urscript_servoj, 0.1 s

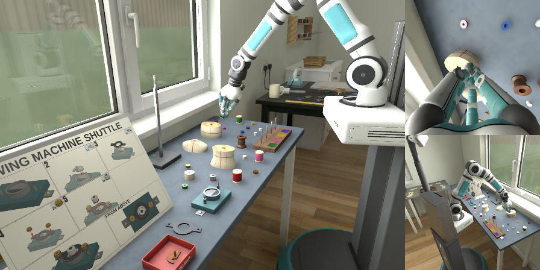R joints 24 27 113 2 22 -128, 576 -229 117, 29 -12 -95, -18 97 -18, 1, tips 0 -7 148, 7 -1 151, 4 8 151, -6 8 148, -8 -2 150. Torso joints 637. Base. Camera 403 1086 506, 20 -91 -35, -98 -20 -3
servoj([0.4247, 0.4730, 1.9685, 0.0328, 0.3824, -2.2340])
rq_move(254)
set_thumb([0.000, -0.007, 0.148])
set_index([0.007, -0.001, 0.151])
set_middle([0.004, 0.008, 0.151])
set_ring([-0.006, 0.008, 0.148])
set_little([-0.008, -0.002, 0.150])
set_torso([0.637])
set_base([0.000, 0.000, 0.0000])

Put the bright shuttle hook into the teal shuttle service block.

servoj([0.3367, 0.4202, 2.0511, 0.0242, 0.3303, -2.1163])
rq_move(255)
set_thumb([-0.001, -0.001, 0.145])
set_index([-0.001, 0.002, 0.147])
set_middle([-0.004, -0.003, 0.145])
set_ring([-0.001, 0.003, 0.145])
set_little([0.002, 0.002, 0.145])
